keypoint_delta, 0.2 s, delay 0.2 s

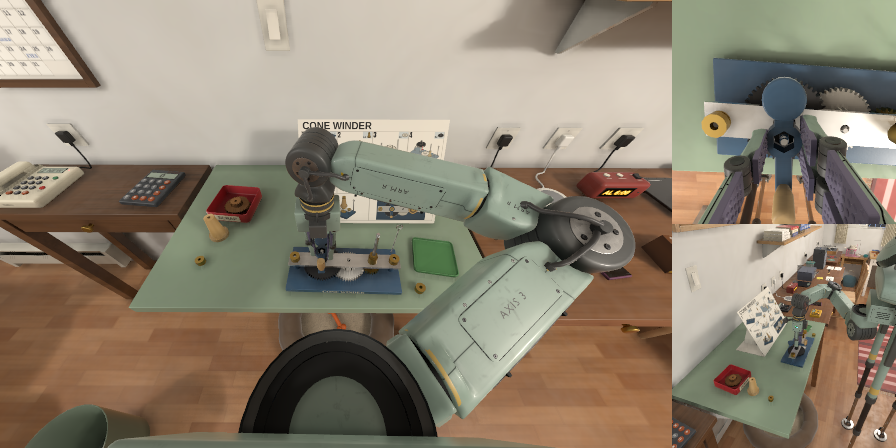R -34 439 305, 0 100 0, 100 0 4, 27. Base. Head 1 49. Camera 542, 0 75 66, 100 0 0

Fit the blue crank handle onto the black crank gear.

R499501500509501499491501505 E500500
